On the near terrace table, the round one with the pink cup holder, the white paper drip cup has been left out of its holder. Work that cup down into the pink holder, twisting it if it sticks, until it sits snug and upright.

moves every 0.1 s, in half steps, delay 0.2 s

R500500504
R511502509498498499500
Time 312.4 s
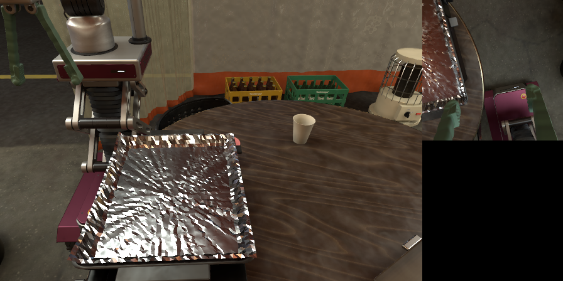C535 R421555383501600500400501498096e401456465

R532508516496496500500
R555514525494492499500
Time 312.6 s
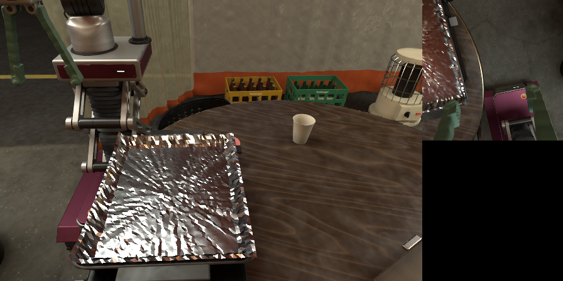C535 R422556383501600500400501497096e401456466

R575518534492490498500
R585522540492488498500
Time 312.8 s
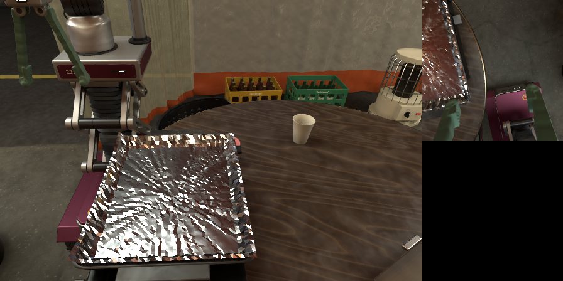C535 R428557386501600498400501494096e403455467

R593524542492488498500
R598524543493490496500
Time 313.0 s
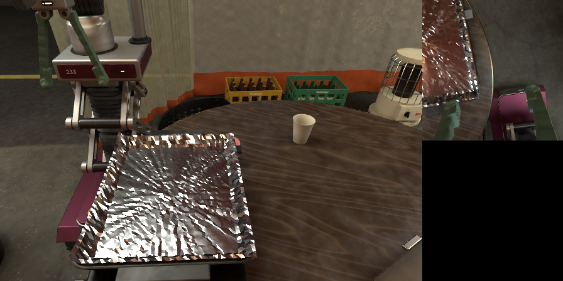C535 R436560390502600495401502490096e406454469

R595522543493490496500
R596522546492488498500
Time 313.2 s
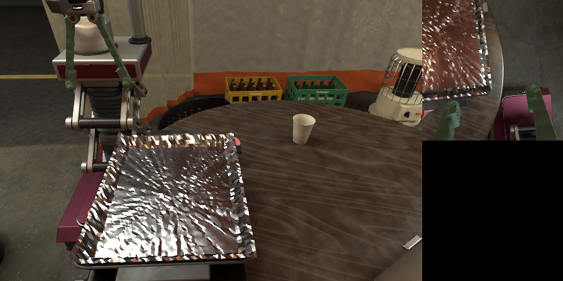C535 R447563394504600492401502486096e410453471

R597524547492488498500
R597524544492490498500
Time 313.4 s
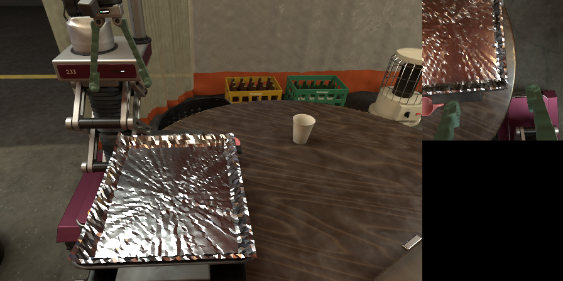C535 R457566399505599490402503482096e415453473

R597524544493490496500
R598524545493488496500
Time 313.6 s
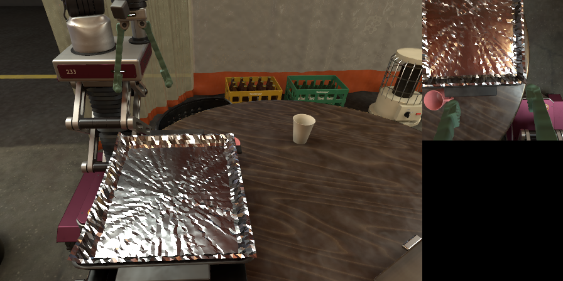C535 R468568404506599487403503478096e420454474

R597524544492488498500
R597524544492490498500
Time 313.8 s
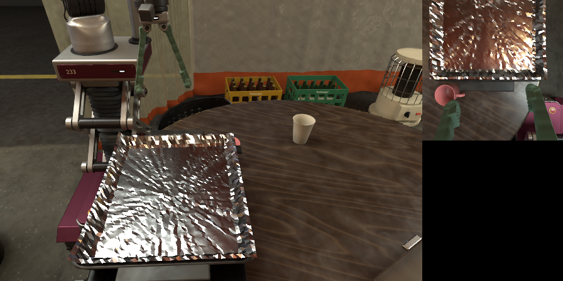C535 R478571409508599485404504474096e425455476

R597524544492490498500
R597524547490488497500
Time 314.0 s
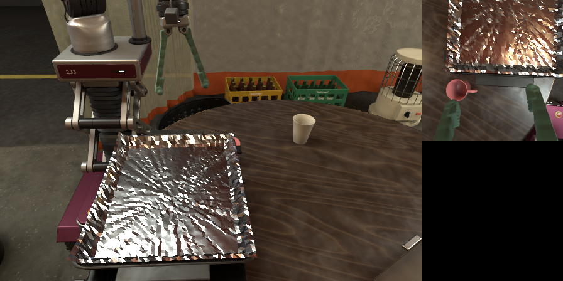C535 R489574413509598483405503470096e431457477

R596524546491488495500
R597524544493488496500
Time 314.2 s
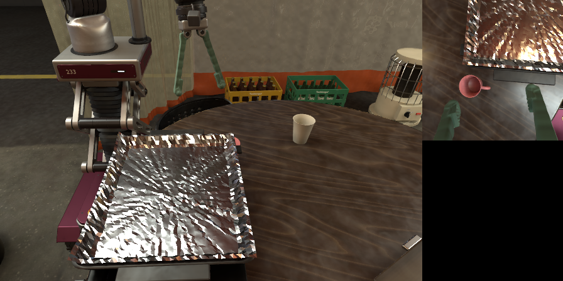C535 R499577418510597480406503466096e438459479

R597524544492488498500
R595524543490490497500
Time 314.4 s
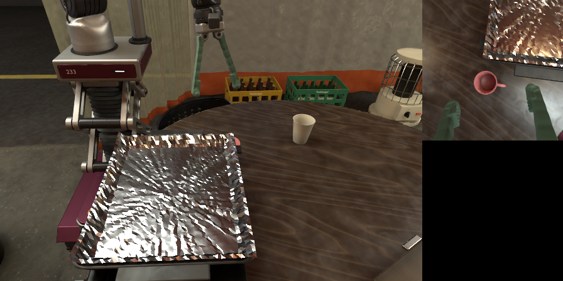C535 R510580423513597478408504461096e444462481

R597524544491490495500
R595526543492488498500
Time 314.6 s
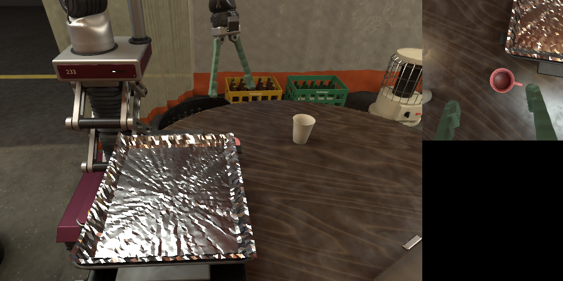C535 R520582428514596476409503458096e451466484

R595528543492488498500
R595528543491488495500
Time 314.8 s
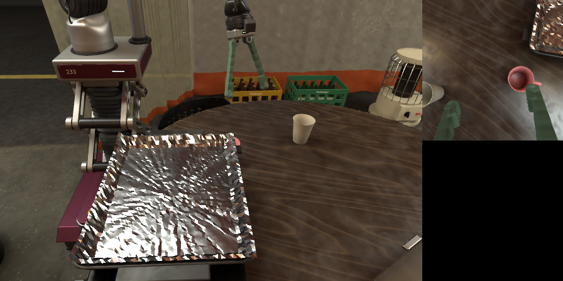C535 R531585433516595474411502454096e458471487

R595528543491490495500
R594530541492490498500
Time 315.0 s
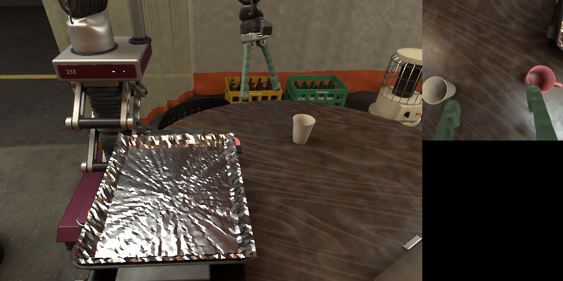C535 R541589437519594472413502450096e465476490

R595534539492488498500
R587536534491488495500
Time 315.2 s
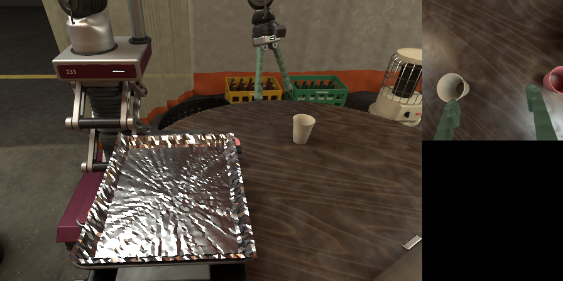C535 R551592442520593470415501447096e471483493

R578534529491490495500
R559532518493492496500
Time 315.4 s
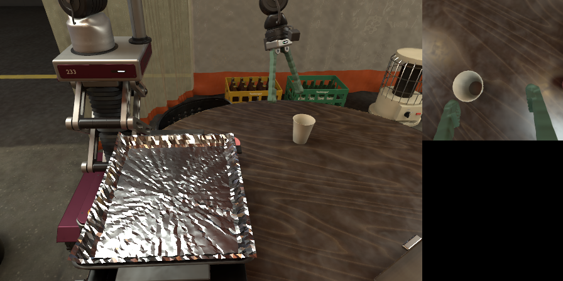C535 R561596446522592469418500443096e477490496

R539530509495494497500
R521520503497496498500
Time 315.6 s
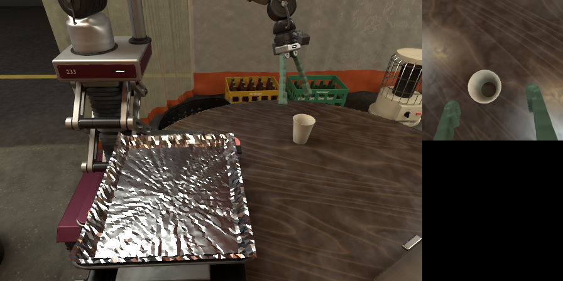C535 R568600448524591467419500441096e481497498

hold
hold
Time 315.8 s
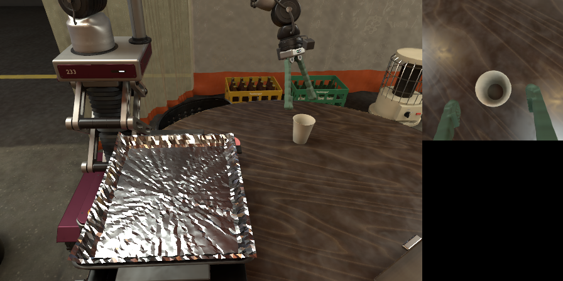C535 R571602448525591466420499440096e482501498

hold
hold
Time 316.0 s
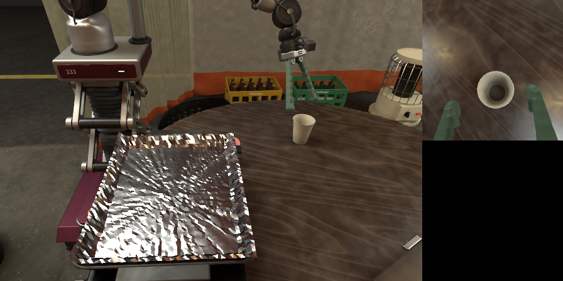C535 R571602448525591466420500440096e482501498

hold
hold
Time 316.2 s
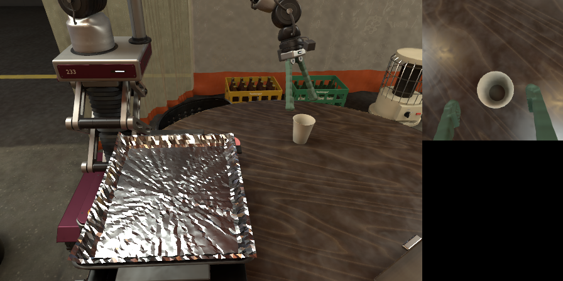C535 R571602448525591466420500440096e482500498

R497498505
hold
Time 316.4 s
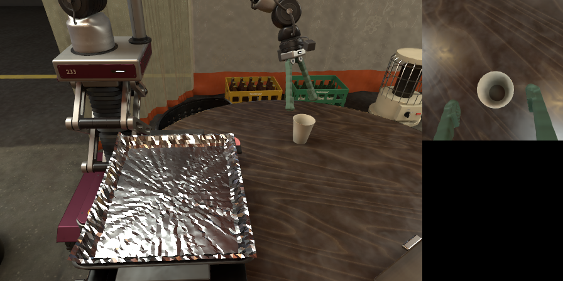C535 R571602448525591466420500440096e482500498

hold
hold
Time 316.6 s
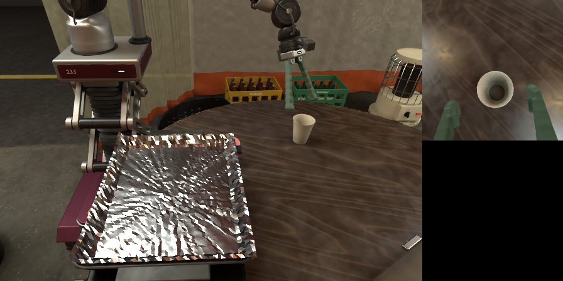C535 R571602448525591466420500440096e482500498

R500516496500500500493
R503534488500500500487
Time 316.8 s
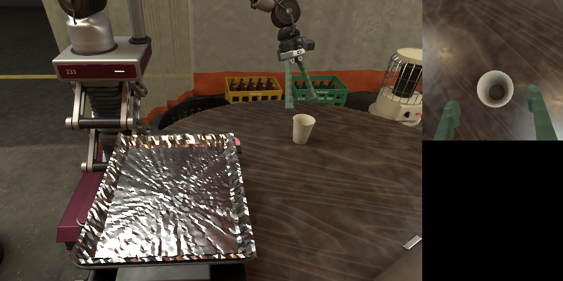C535 R571602448525591466420500440096e482500498

R506548482
R507548483
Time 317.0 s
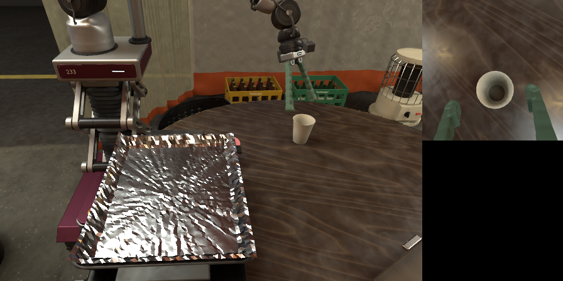C535 R571606446525591466420500440084e483503497

R505540487
R505528491
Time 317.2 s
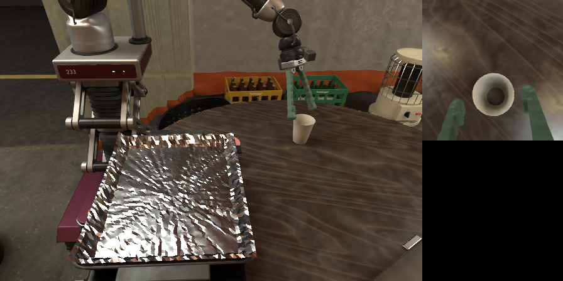C535 R572611444525591466420500440083e484508496

R502514497
hold
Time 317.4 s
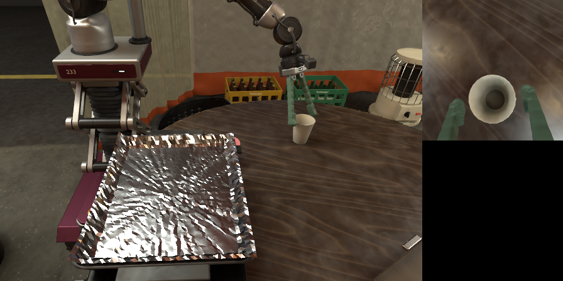C535 R573615443525591466420500440083e485512495

hold
hold
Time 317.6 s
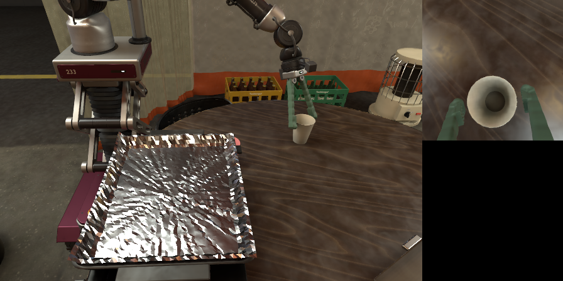C535 R573615443525591466420500440083e485513494

R498498503500498500475
hold
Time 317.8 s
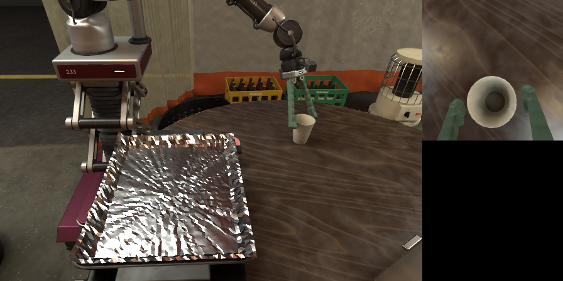C535 R573615443525591466420500440083e485512494

hold
hold
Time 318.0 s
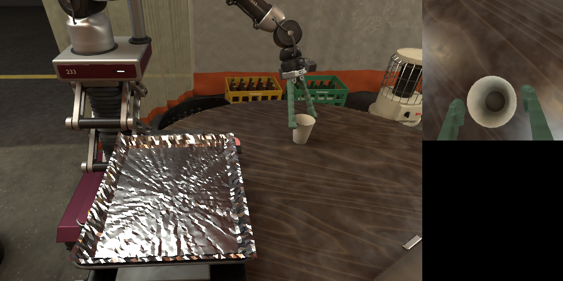C535 R573615443526591467421500439069e485512494

hold
hold
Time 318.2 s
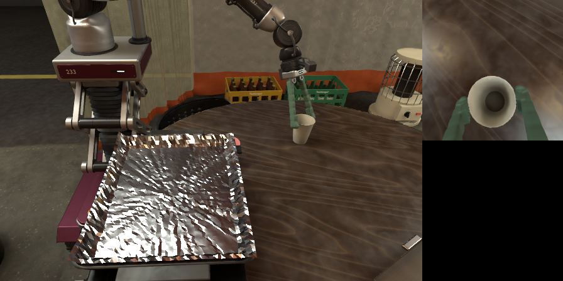C535 R573615443526591467421500439063e485512494

hold
hold
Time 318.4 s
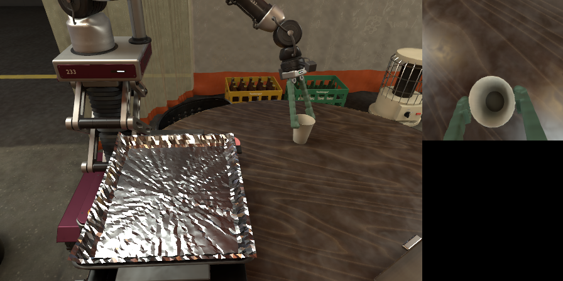C535 R573615443526591467421500439061e485512494

R500500504500500500497
hold
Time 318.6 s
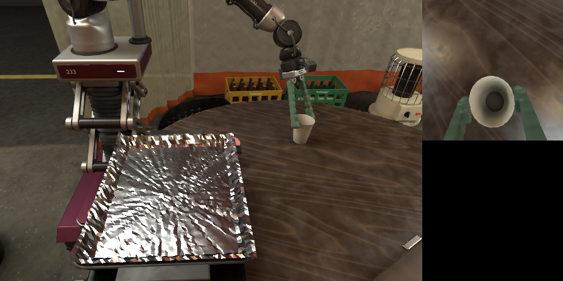C535 R573615443526591467421500439060e485512494

R498498503500502500500
R496484502500508500500
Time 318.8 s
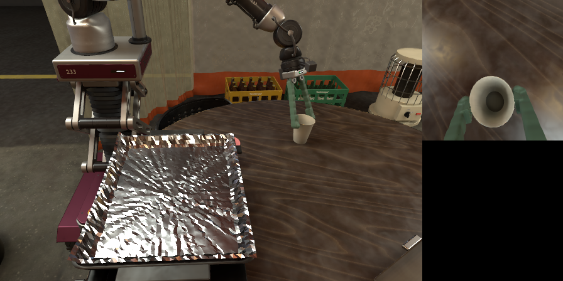C535 R573615443526591467421500439059e485512494

R491468499498514499500
R476452493498518499500
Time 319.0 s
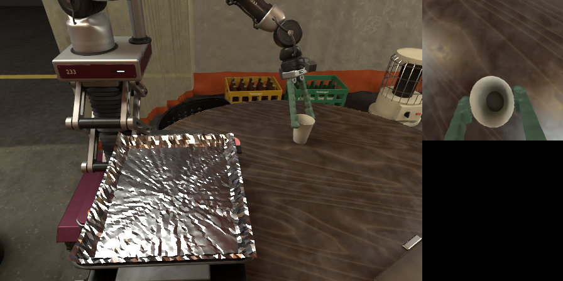C535 R573614443525591466419500441059e485512495

R457444487500522500500
R435442476500524500500e472446472
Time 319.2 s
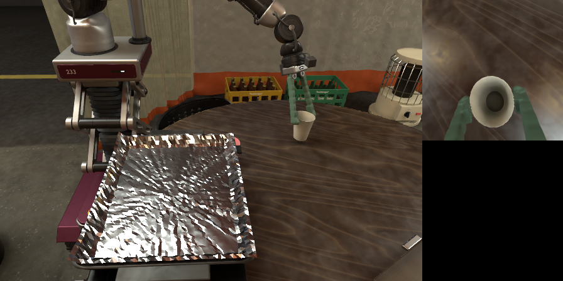C535 R571609442523590464415500447059e484508496

R416448470499524502500
R405458464499524502500
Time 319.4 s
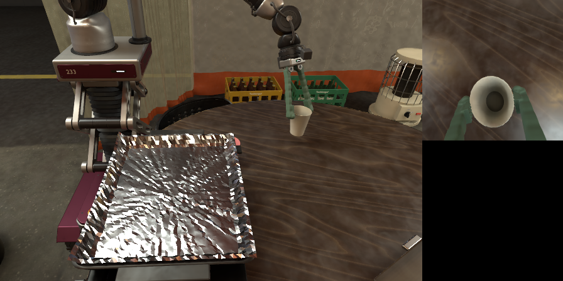C535 R564603439520590462411501454059e481500496

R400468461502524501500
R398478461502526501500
